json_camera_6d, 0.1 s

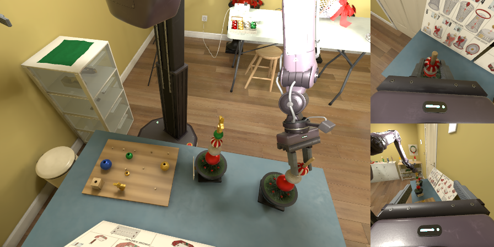R -532 -249 472, 86 44 -26, -50 60 -62, 110. L 356 138 558, 21 97 16, -95 24 -20, 39. Base. Camera 765, 1 -63 -78
{"right": {"position": [-0.532, -0.249, 0.472], "rotation": [0.117, -0.663, -0.740, -0.499, 0.604, -0.621], "gripper": 0.110}, "left": {"position": [0.356, 0.138, 0.558], "rotation": [0.234, 0.110, -0.966, -0.950, 0.238, -0.203], "gripper": 0.039}, "base": [0.000, 0.000, 0.000]}

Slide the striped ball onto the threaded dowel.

{"right": {"position": [-0.532, -0.249, 0.472], "rotation": [0.116, -0.664, -0.739, -0.499, 0.604, -0.621], "gripper": 0.110}, "left": {"position": [0.356, 0.139, 0.558], "rotation": [0.234, 0.112, -0.966, -0.950, 0.238, -0.203], "gripper": 0.053}, "base": [0.000, 0.000, 0.000]}
